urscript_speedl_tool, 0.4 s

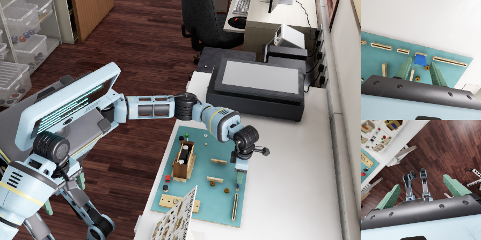R -326 924 731, 0 100 0, -62 0 -79, 110. L 253 1173 1046, 1 100 0, -21 1 -98, 47. Base. Camera 1257, 1 65 76, 100 -1 0

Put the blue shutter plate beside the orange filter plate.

speedl(in_tool([0.000, 0.000, 0.000, 0.00, 0.00, 0.00]), a=5) # right
rq_move(0) # right
speedl(in_tool([0.000, 0.001, 0.005, -0.02, 0.00, 0.00]), a=5) # left
rq_move(197) # left
set_base([0.000, 0.000, 0.000])
